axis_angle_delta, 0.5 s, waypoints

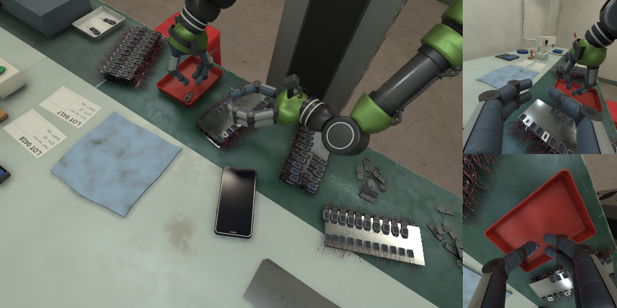R 172 -228 40, 0 5 -100, -87 50 3, 12, tips 0 -15 145, 12 14 147, -12 14 147. L 228 -65 113, 42 -89 -17, -91 -42 0, 24, tips 0 21 146, 12 -20 146, -12 -20 146. Camera 637 151 621, -49 -25 -84, -56 82 9

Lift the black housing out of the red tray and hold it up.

right position: 0.2 0.0 -1.5; rotation: -0.08 0.72 0.69 0.8; gripper: 1.3; thumb: 0.0 0.0 0.0; index: 0.0 0.0 0.0; middle: 0.0 0.0 0.0
left position: 0.0 0.0 0.0; gripper: 2.4; thumb: 0.0 0.0 0.0; index: 0.0 0.0 0.0; middle: 0.0 0.0 0.0
